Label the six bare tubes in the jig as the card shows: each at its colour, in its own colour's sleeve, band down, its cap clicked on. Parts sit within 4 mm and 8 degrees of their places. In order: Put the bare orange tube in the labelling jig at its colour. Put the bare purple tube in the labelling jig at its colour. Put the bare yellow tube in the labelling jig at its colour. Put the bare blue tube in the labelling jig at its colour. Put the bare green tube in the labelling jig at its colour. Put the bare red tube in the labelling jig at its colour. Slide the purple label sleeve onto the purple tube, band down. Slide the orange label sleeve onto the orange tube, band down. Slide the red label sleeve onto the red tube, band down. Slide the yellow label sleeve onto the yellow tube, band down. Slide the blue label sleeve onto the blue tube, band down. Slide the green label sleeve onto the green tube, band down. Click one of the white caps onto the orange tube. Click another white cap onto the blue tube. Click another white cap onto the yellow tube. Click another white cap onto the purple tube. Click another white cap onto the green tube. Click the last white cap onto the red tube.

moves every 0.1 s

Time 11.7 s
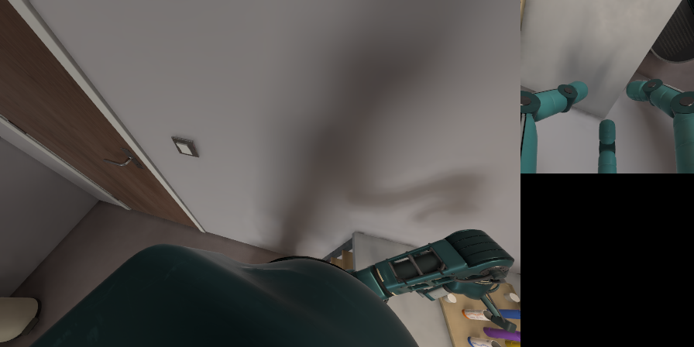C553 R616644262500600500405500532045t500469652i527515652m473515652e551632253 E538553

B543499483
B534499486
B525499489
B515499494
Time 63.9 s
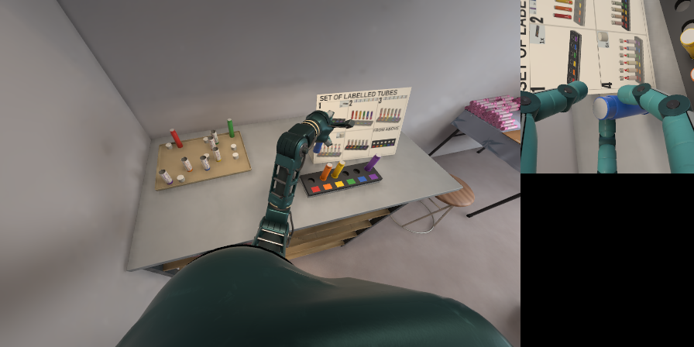C553 R559603372551564557457576452033t500469653i518511653m482511653e508631292 E482553

R555497493500506500500
R554497493500506500500
R554498493500507499500
R554500492500507499500
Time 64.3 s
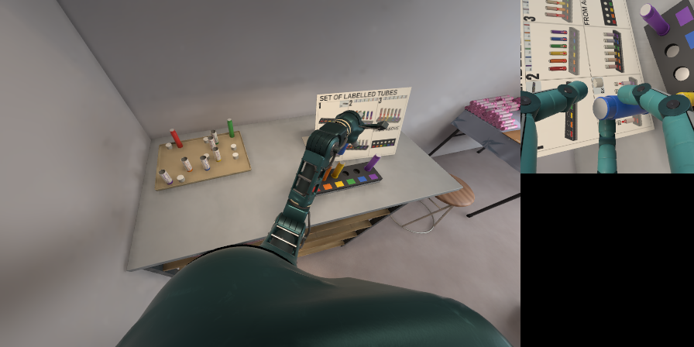C553 R582602369556565551453576456033t500469653i518511653m482511653e519628292 E482553

R553505493501506500500
R551513493501506500500
R543527494500506500500
R534538495500505499500
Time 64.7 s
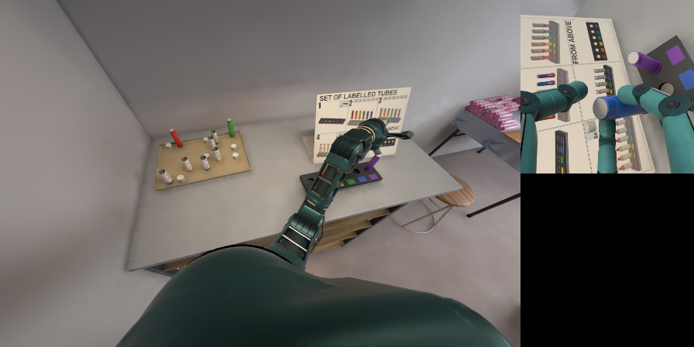C553 R602610366560565547449576460033t500469653i518511653m482511653e527626290 E482553

R520543497500503499500
R510540498500502499500
R503530499
R500520500
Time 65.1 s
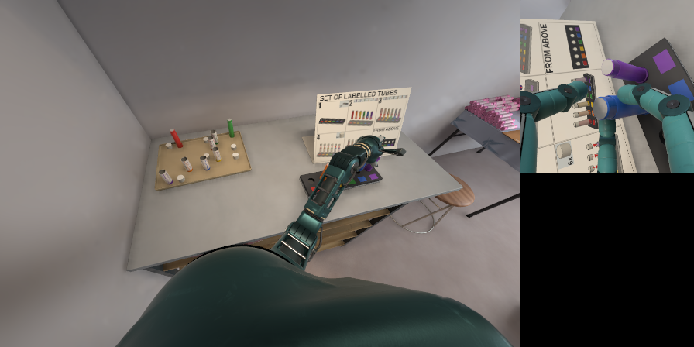C553 R607625365562564545449577461033t500469653i518511653m482511653e526629285 E482553

R499510500
hold
hold
R500500500
R500502499
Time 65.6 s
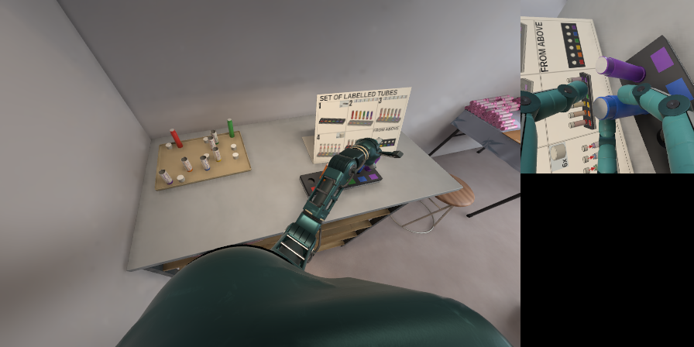C553 R606627365562564545449577461033t500469653i518511653m482511653e525630285 E482553

R500503499
R500505499500500501500
R500505500
R500506500
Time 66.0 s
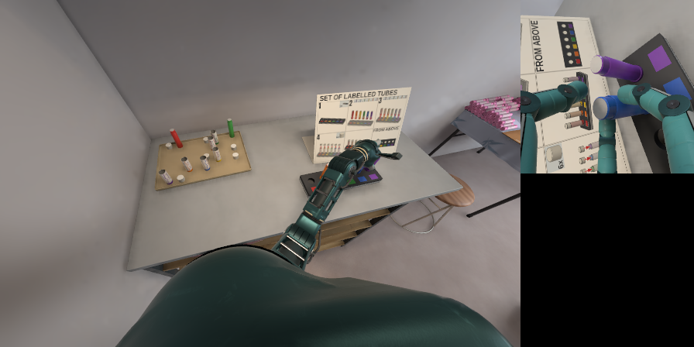C553 R606629365561565545448576461033t500469653i518511653m482511653e525631284 E482553

R499507500
R499508500
R500507500
R500506500
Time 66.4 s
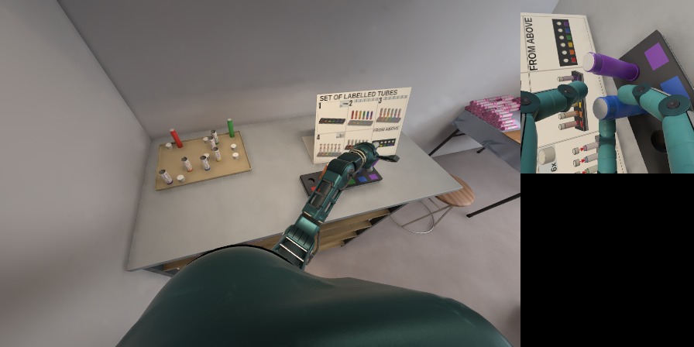C553 R606632365561565545448576461033t500469653i518511653m482511653e524631283 E482553

R500504500
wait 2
Ri499499499m501499499
Ri499500500m501500500
Rt500499500i501500500m499500500
Rt500498500
R500500500t500497500i502501500m499501500
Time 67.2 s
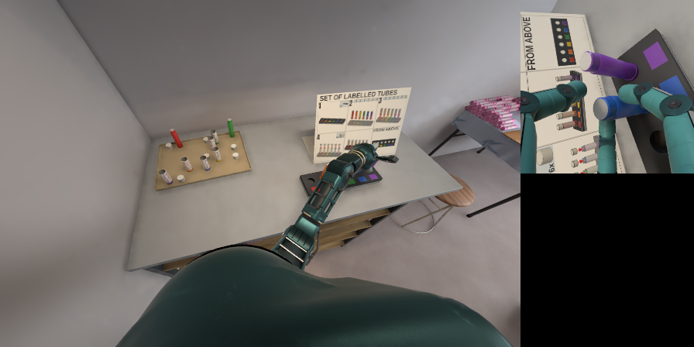C553 R606632365561565545448576461036t500467653i520511653m480511654e524632283 E482553

R500498500t500497500i502501500m498501500
R500490500t500496500i506503500m495503500
R500479500t500499500i508504499m492505499
R500466500t500501500i506503499m494503499
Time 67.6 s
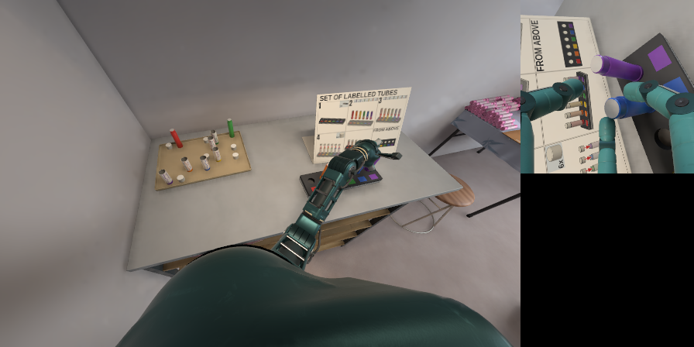C553 R606627365561565545448576461047t500464653i526515653m475515653e525631284 E482553

R499458500500499500500t500503500
R494455503500497500500t500504500
R486461506500496501500
R472474512499495501500
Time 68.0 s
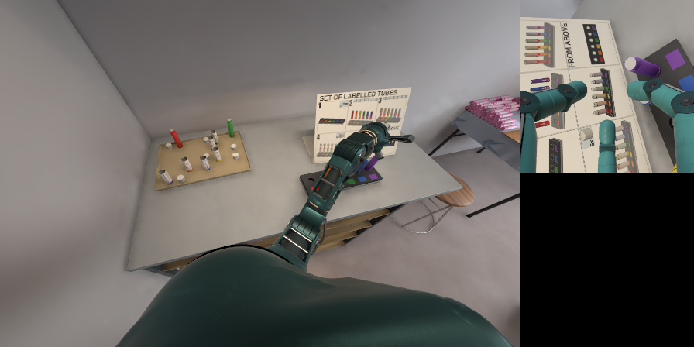C553 R602610367559565548449576459047t500468653i527516653m473516653e528626289 E482553

R460487517499494501500
R453497521499494501500
R450501522499493501500
R450503522499493501500
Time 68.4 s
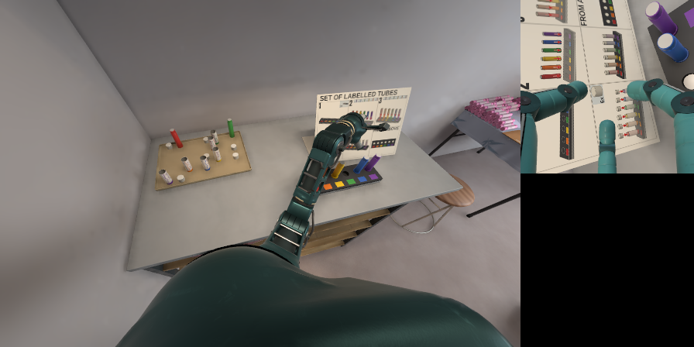C553 R585608375554566552452575454047t500468653i527516653m473516653e521626293 E482553

R450503521500493501500
R450503522500492501500
R450503522499492501500
R450503522499493501500
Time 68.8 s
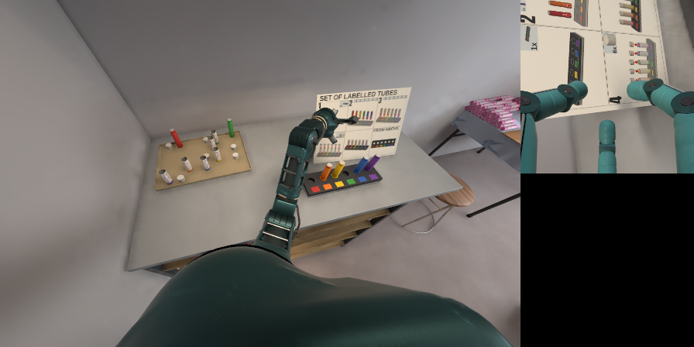C553 R562610385547567557457574448047t500468653i527516653m473516653e512627296 E482553

R450503522499493501500
R449503522499492501500
R450502522499492501500
R450502522500492501500
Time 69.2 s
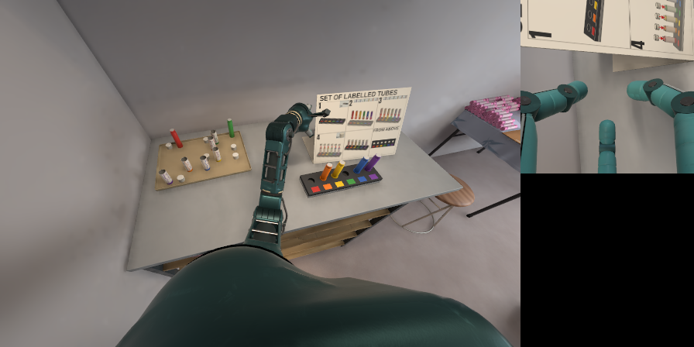C553 R541611395540569561462573443047t500468653i527516653m473516653e504626299 E482553

R450503522500493501500
R449503522499493501500
R450503522499492500500
R450502522500492500500
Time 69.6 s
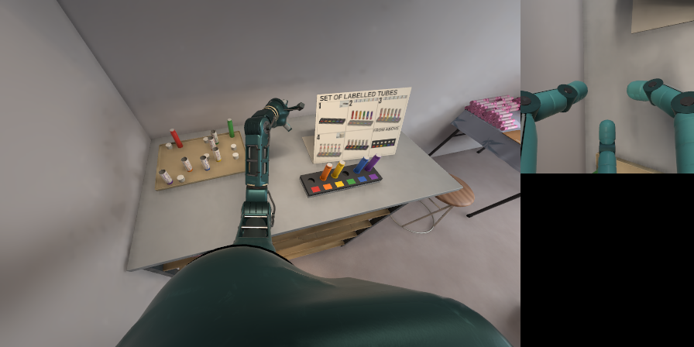C553 R520612404533569564468572438047t500468653i527516653m473516653e496624303 E482553

R450503521500492501500
R449502522499492501500
R450503522499492500500
R450503522500492500500
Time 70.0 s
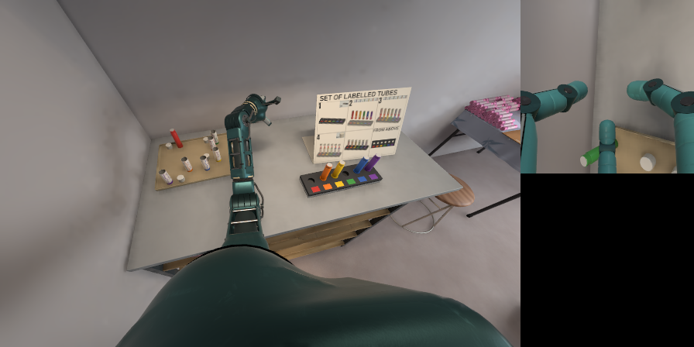C553 R499613414526570566475571434047t500468653i527516653m473516653e487619307 E482553

R450503521500492500500
R449502521500492501500
R450502522500493501500
R450503522500493500500
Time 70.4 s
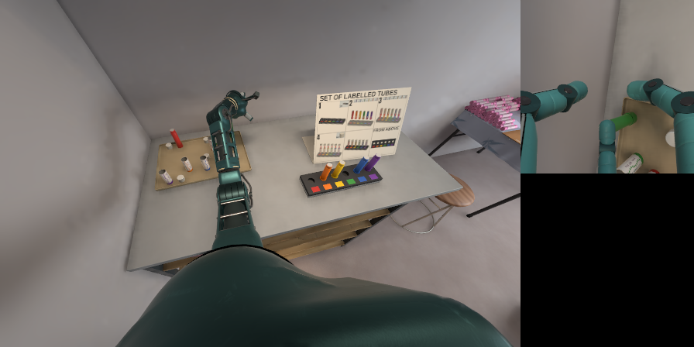C553 R478614423519571568481571432047t500468653i527516653m473516653e479612311 E482553

R451505521500492500500
R459511517500493500500
R470517513500495500500
R483518507500497500500
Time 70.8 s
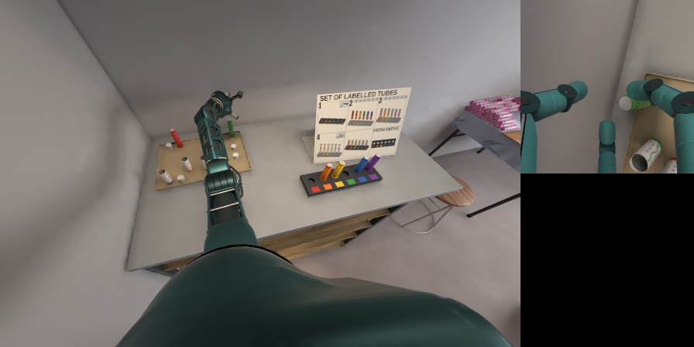C553 R462620430513571569487570430047t500468653i527516653m473516653e472603315 E482553

R494515503
R499509500
R500504500
hold
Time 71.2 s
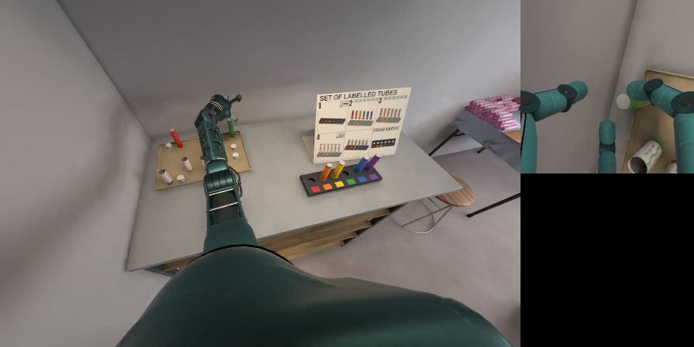C553 R461623430513571569488571430047t500468653i527516653m473516653e471603315 E482553

hold
R501508502
R502517503
R502523504
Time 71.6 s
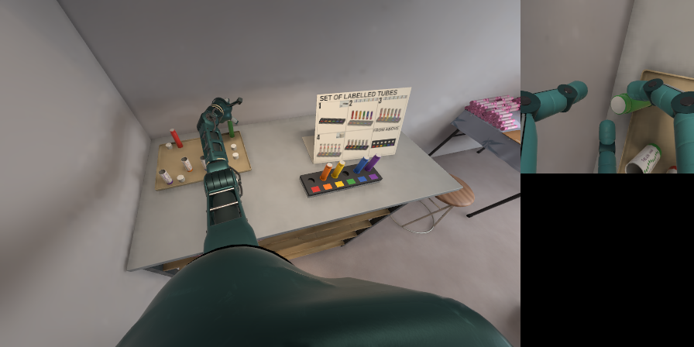C553 R462627431513571569488571430047t500468653i527516653m473516653e472603316 E482553

R501523503
R500517502
R500511501
R500504500
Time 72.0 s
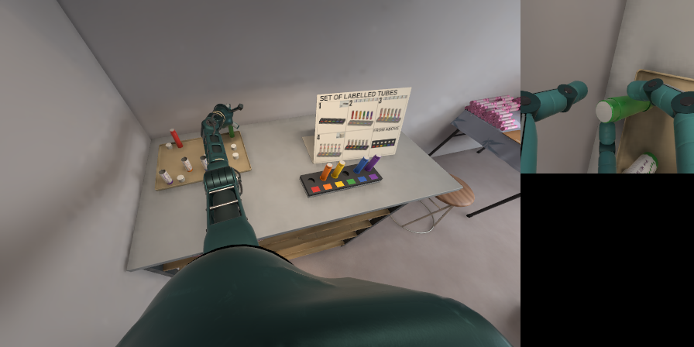C553 R462634432513571569488571430047t500468653i527516653m473516653e472601316 E482553

hold
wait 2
Ri497498501m503498501
R500500500
hold
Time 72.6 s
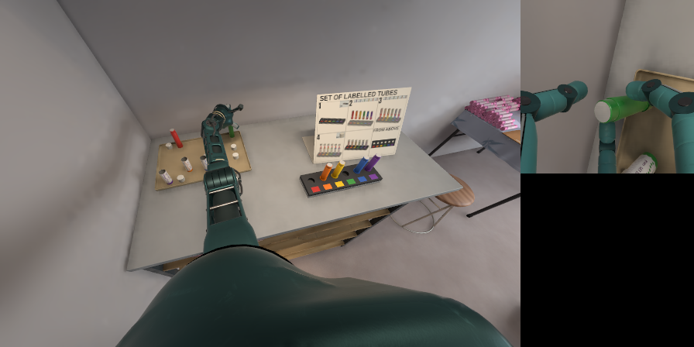C553 R462634432513571569488571430044t500468653i526515653m474515653e472602316 E482553

Ri496498500m504498500
R500500500i496497500m505497500
Ri495497500
Ri495497499m505497499
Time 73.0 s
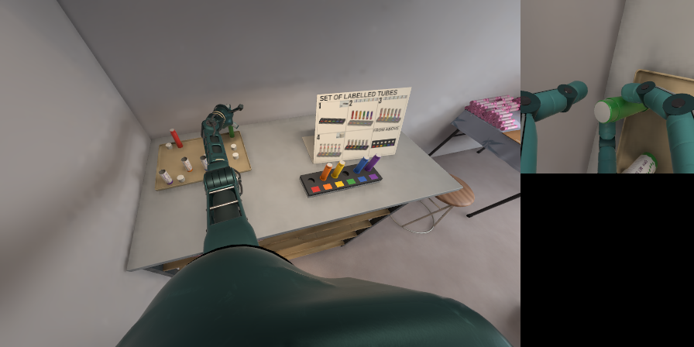C553 R462634432513571569488571430037t500468653i521512654m479512654e472601316 E482553

Ri496498499
Ri497498499m504498499
Ri495497498m505497498
Ri494496498m507496497
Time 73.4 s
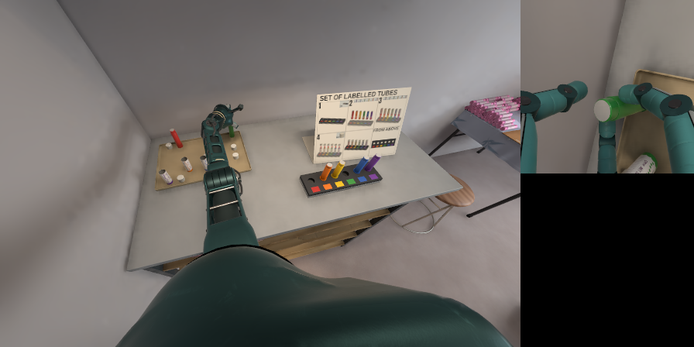C553 R462634432513571569488571430034t500468653i519511653m481511653e472601316 E482553

hold
R500499500i493496497m507496497
R503492499
R508484496500501500500
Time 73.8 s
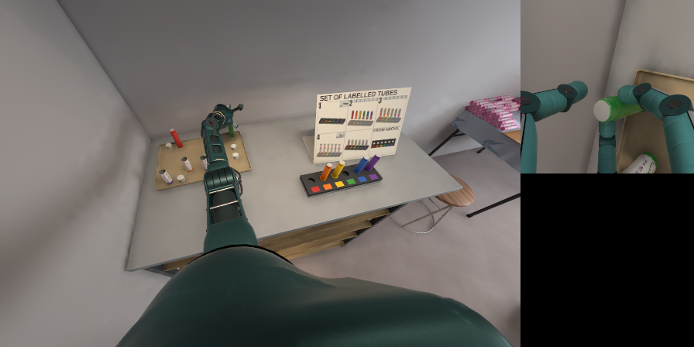C554 R462633432513571569488571430033t500468653i519511653m482511653e472602316 E482553

R521482490500503500500
R533485483500506500500
R543486478500507500500
R546486476500508500500
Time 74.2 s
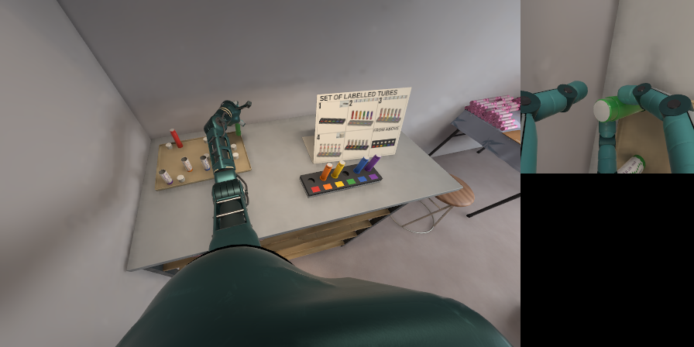C553 R474626425517571569483571431033t500468653i518511653m482511653e477612311 E482553

R548487475500509500500
R548487475500509500500
R549487475500509500500
R549487475499509500500
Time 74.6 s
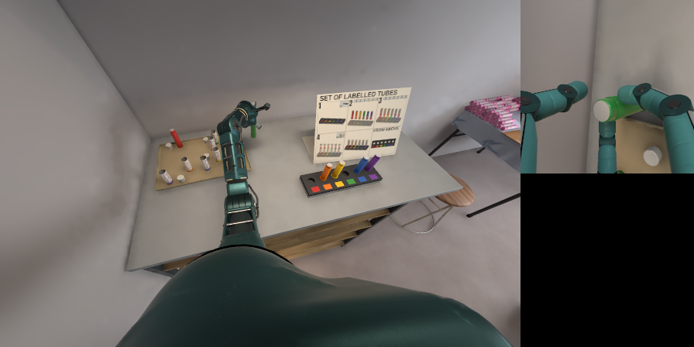C553 R494621415525571566474571434033t500468653i518511653m482511653e485620306 E482553

R549487476499509500500
R548487476500509499500
R548487476500509499500
R548486475500509500500
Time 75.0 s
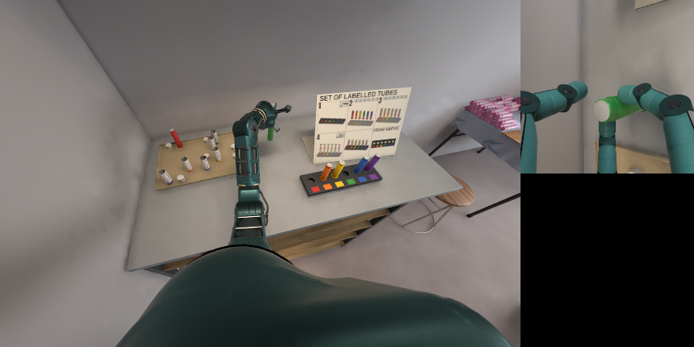C553 R515615404533571563467571438033t500468653i518511653m482511653e492624302 E482553

R548487475499509500500
R548487476499509500500
R548487476500509500500
R548487476500509499500
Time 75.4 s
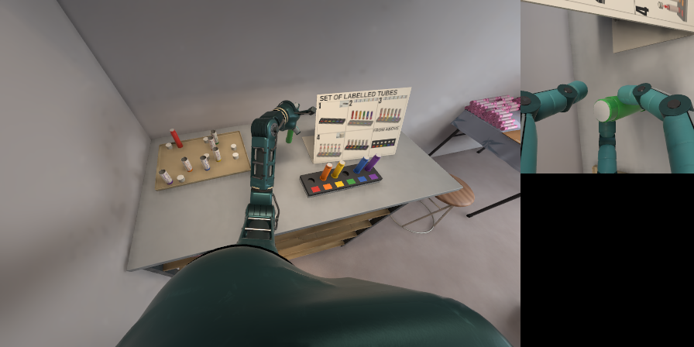C553 R535610394540571558459570442033t500468653i518511653m482511653e499625301 E482553

R548487475500509499500
R548486476500509500500
R548486475500509500500
R548486476500509500500
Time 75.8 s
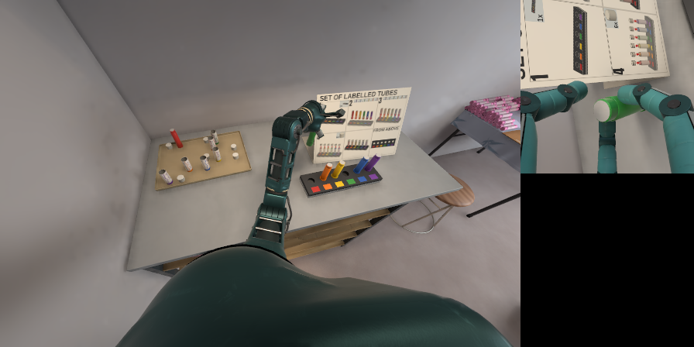C553 R555604383547571552452571448033t500468653i518511653m482511653e508625300 E482553

R548487476499509500500
R548487476499509500500
R548489475500509499500
R548493475500509499500
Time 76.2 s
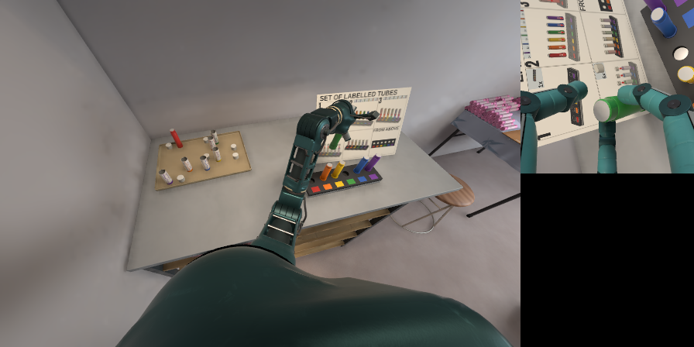C553 R575599372554571546446570454033t500468653i518511653m482511653e518622300 E482553

R545506477500508500500
R540519480500507500500
R529536485500506500500
R517547491500505499500
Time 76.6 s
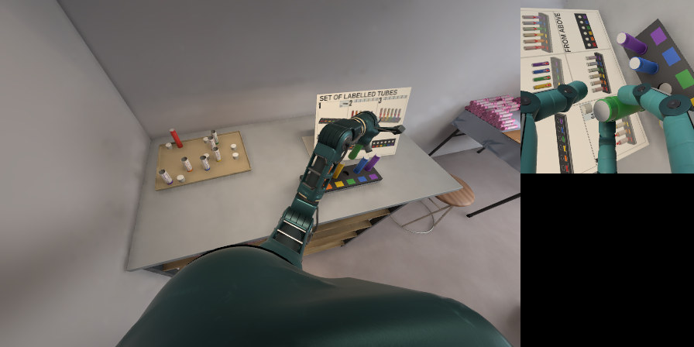C553 R591606364558571540441570460033t500468653i518511653m482511653e524625294 E482553

R507549495500504499500
R502543498
R500531500500501500500
R500520500
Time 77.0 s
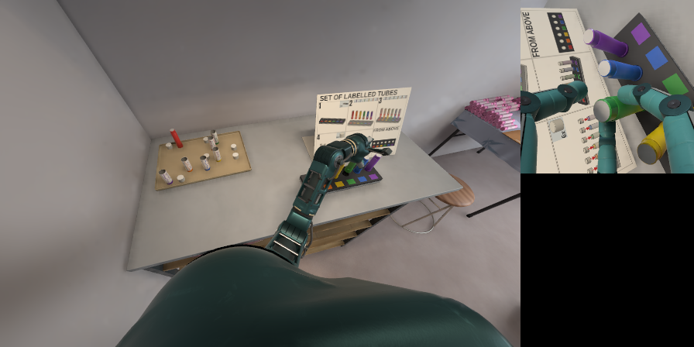C553 R594624362560571537440570462033t500468653i518511653m482511653e520631286 E482553

R499509500
hold
hold
hold
R500501500
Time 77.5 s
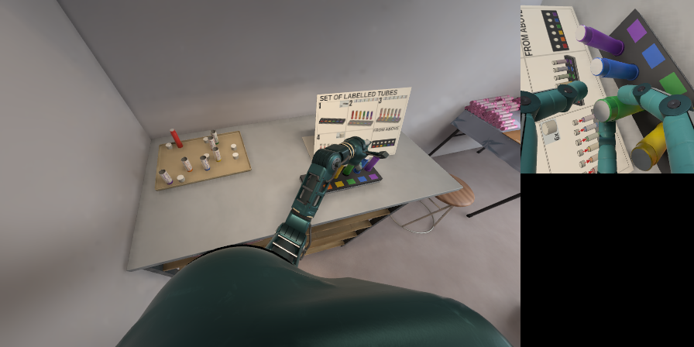C553 R593626362560571537440570462033t500468653i518511653m482511653e519632286 E482553

R501502500
R501504499
R500505499
R499506499
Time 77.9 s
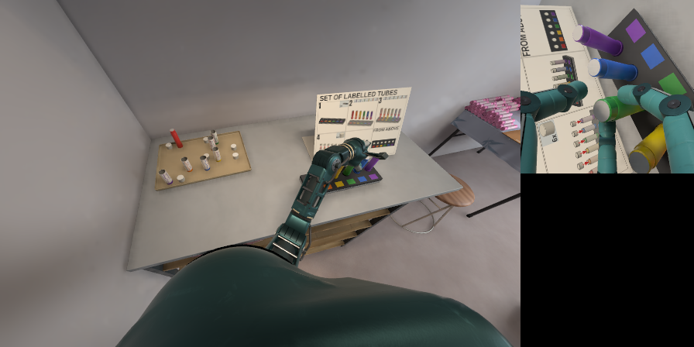C553 R594628362560571537440570462033t500468653i518511653m482511653e519633285 E482553

R499506500
R500507500
R500508500
R500508500
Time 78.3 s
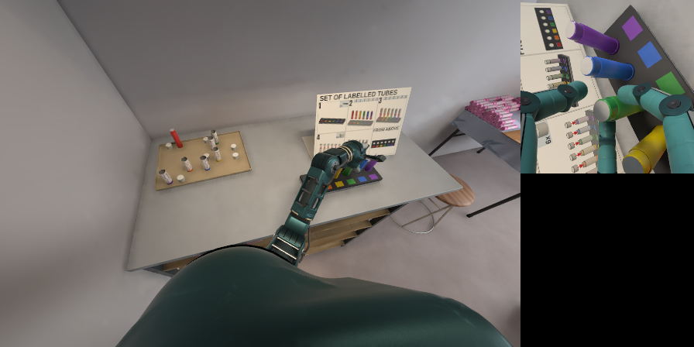C553 R593631362560571537440570462033t500468653i518511653m482511653e518633284 E482553

R500506500
R500503500
R500501500
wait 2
Ri499500500m501500500
hold
Rt500499500i501500500m499500500
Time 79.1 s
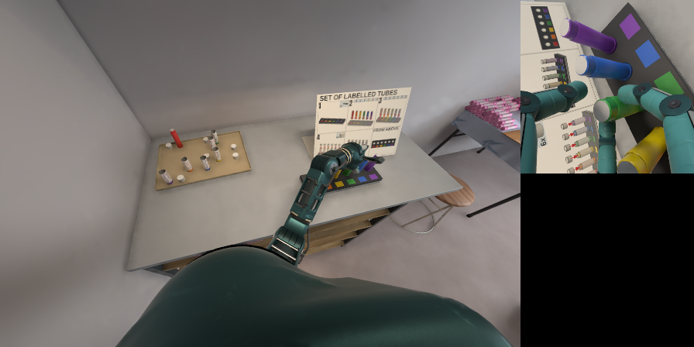C553 R594632362560571537440570462034t500468653i519511653m481511653e518634284 E482553

Rt500498500i501501500m499501500
Rt500497500i502501500m498501500
R500499500t500496500i503502500m498501500
R500490500i503502500m497502500
R499478500t500500499i505503499m495503499
R497466501500499500500t500503500i506503499m494503499
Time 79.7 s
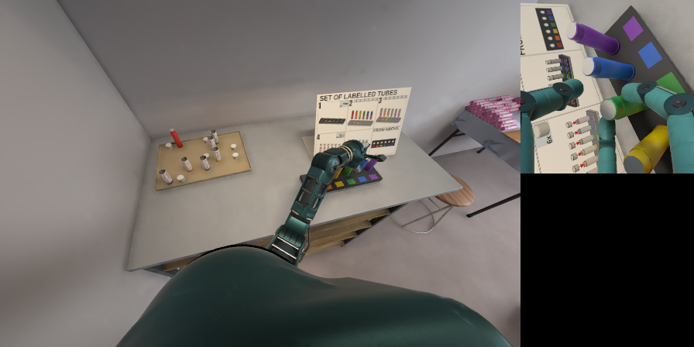C553 R593628362560571537440570462043t500464653i523513653m477513653e519633285 E482553

R493459502500497500500t500504500
R480464505500495500500i502501500
R466475508500493500500t500502500
R454488511501491499500
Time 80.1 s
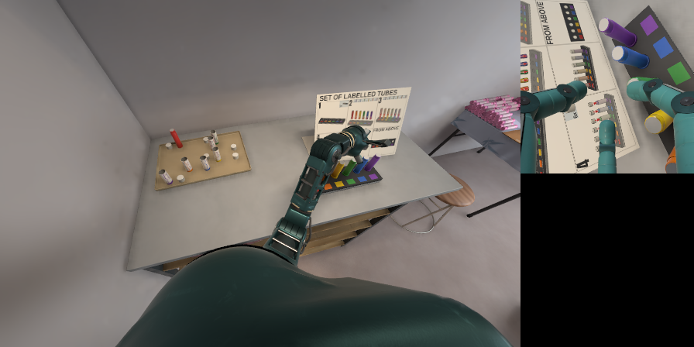C553 R585615364557571541443571458046t500468652i527516652m473516652e519630290 E482553

R447495512501490499500
R445499512500490500500
R445499512500490500500
R445500513500489500500
